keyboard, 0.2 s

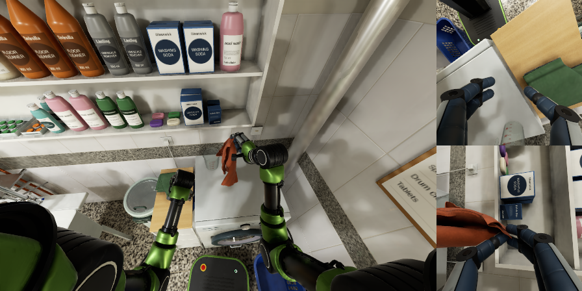R 74 473 469, -45 17 88, -8 -98 15, 0, tips 0 -9 143, 12 3 146, -12 2 145. L -183 780 336, 10 100 -1, -86 9 51, 48, tips 0 33 145, 12 -32 146, -12 -33 146. Base. Head 5 48. Camera 1822, 0 75 67, 100 0 0

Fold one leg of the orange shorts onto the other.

L> d8 w2 i6 l2 x12 thumb 0 -3 0 index 0 2 0 middle 0 2 0
